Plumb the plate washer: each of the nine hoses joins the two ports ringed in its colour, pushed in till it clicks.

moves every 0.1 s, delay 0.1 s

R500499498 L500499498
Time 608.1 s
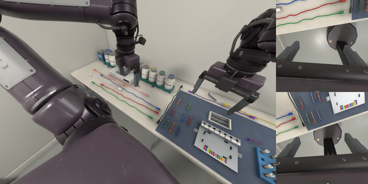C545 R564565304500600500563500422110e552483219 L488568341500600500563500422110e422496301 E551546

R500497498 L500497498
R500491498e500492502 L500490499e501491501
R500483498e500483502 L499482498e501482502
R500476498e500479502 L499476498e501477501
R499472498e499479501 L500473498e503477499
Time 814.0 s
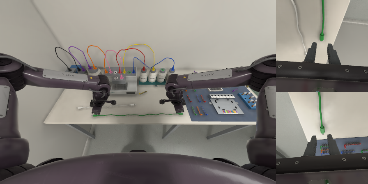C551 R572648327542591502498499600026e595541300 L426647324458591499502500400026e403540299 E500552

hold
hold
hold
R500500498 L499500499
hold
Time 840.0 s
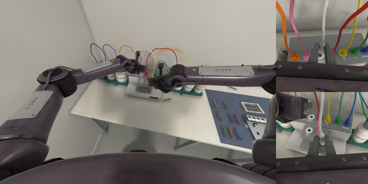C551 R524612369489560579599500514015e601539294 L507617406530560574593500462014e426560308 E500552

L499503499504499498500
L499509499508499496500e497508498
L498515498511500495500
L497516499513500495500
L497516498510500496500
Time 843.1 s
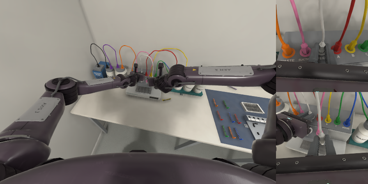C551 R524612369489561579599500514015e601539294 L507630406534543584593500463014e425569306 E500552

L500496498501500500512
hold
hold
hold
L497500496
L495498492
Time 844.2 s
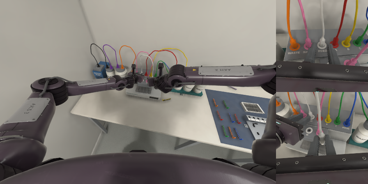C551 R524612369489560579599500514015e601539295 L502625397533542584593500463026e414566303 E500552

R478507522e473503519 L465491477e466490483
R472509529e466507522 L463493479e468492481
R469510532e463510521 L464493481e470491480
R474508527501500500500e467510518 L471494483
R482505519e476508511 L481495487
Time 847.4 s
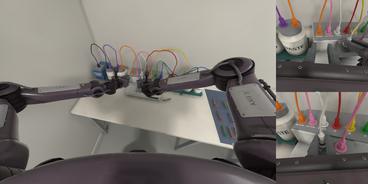C551 R507630389487543590599501514015e577549309 L478619382534542584593500463026e391559290 E500552

R501514498497500499500
R501516499493500499500
R500517499488499498500
R501518499489499498500
hold
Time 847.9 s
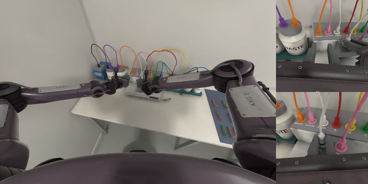C551 R507631390488548587599501513015e577551310 L478619383534542584593500463026e391559291 E500552

R501518498498499499500
R501517497504499500500
R501517497507499500500
R501516496506499500500e492511502
R501513497502499500500e499513500
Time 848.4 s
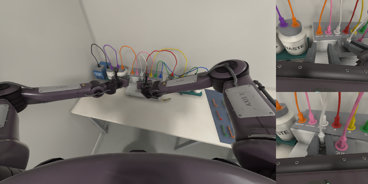C551 R507632390488537592599500513015e576552310 L478619383534542584593500463026e391559291 E500552

R500513497497499499500e504512498
R500514498490499498500e512515495
R500514499486499498500
R501513498489499499500
R501514498494499499500
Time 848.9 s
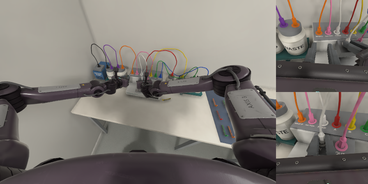C551 R507632390488542590599500513015e579556309 L478619383534542584593500463026e391559291 E500552

R501517497
R501521497495499499500
R501522497
hold
hold
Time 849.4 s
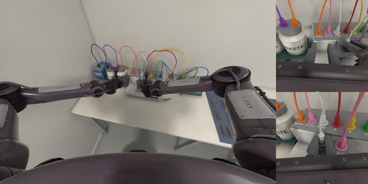C551 R507632391488542590599501513014e580557309 L478619383534542584593500463026e391559292 E500552

hold
R501511498497499499500
R501502498499500500511
R501499499
R501499499499500500500
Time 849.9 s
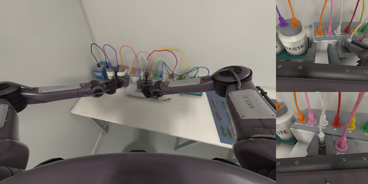C551 R507631389488541590599501513014e581556307 L478619382534542584593500463026e392559290 E500552

hold
hold
hold
hold
hold
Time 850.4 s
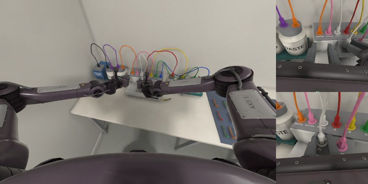C551 R507631388488542590599501513025e581556306 L478619382534542584593500463026e391558289 E500552

hold
hold
R500498499
R499497499500499500483
Re495496502
hold
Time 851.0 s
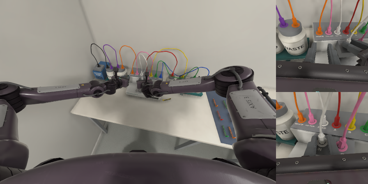C551 R507631388487542590599501513025e581556306 L478619382534542584593500463026e391558289 E500552

hold
R500499499500500500500
hold
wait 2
R500503499499500500500
R500507498498500500500
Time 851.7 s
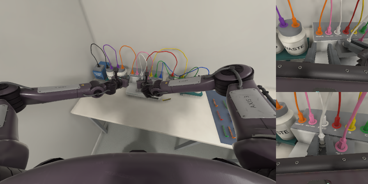C551 R507631388488542590599500514015e580555307 L478619382534542584593500463026e391559289 E500552

R500512498497500499500
R500516497496500499500
R501520497495499499500
R501524497494499499500
R501525496
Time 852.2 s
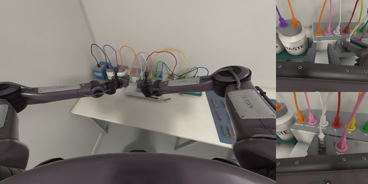C551 R507631390488542590599501513015e580556309 L478619383534542584593500463026e391559291 E500552

hold
hold
hold
R500518497495498498500
R500511497496498498500
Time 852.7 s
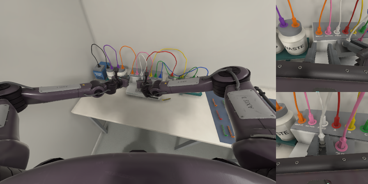C551 R507631391488541590599501512015e580557309 L478619383534542584593500463026e391559292 E500552

R500505498497499499500
R500499498499499500500
R500497498
hold
hold
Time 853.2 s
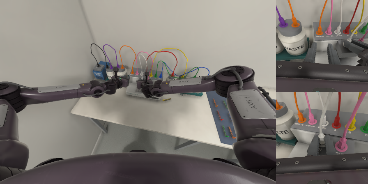C551 R507631388488542590599501513015e581556306 L478619382534542584593500463026e391559289 E500552

hold
R500497498500500500512
hold
hold
hold
hold
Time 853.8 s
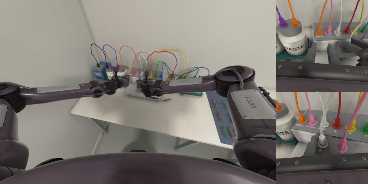C551 R507630388488542590599501513027e582556306 L478619382534542584593500463026e391559289 E500552

R501502499
R501501499
R501498494e499496501
R502495489
R503491481
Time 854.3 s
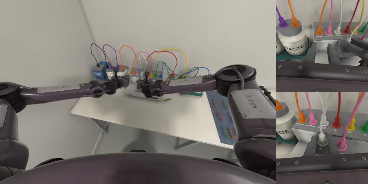C551 R507630387487543590599501514027e582555306 L478619382534542584593500463026e391558289 E500552

R505488474 L500498497
R507486468 L496496491
R507485465e516491494 L492492484
R507484462 L487489477
R508485462 L483487473
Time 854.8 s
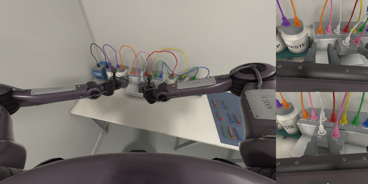C551 R510623371487543590599501514027e589551303 L476617377534542584593500463026e388558286 E500552

R507489471 L486489477
R505493481 L491492484
R503497492 L497497493
L500499499
R500500500
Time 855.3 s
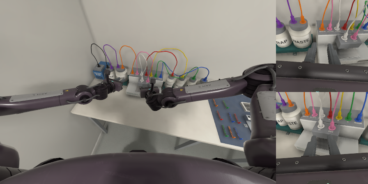C551 R512618361488543590599501513027e596549300 L470613369534542584593500463026e381556278 E500552

hold
hold
R501499498
L501499498
L501499498
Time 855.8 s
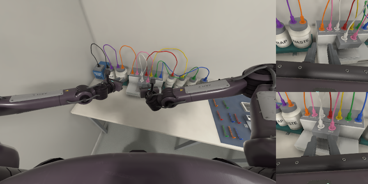C551 R512619360488543590599501513027e596549300 L470613369534542584593500463026e381556278 E500552

hold
hold
hold
hold
hold
